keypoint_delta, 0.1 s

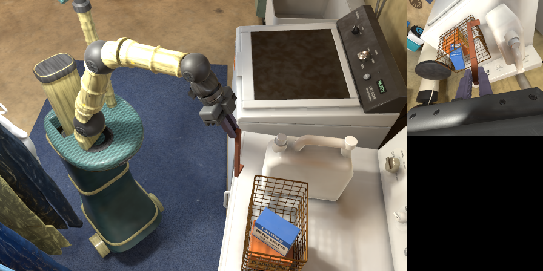R 81 788 635, 47 85 -22, 47 -3 88, 13. Camera 2139, 0 79 62, 100 1 0

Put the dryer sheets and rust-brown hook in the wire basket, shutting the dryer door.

R507482470528490523510491502
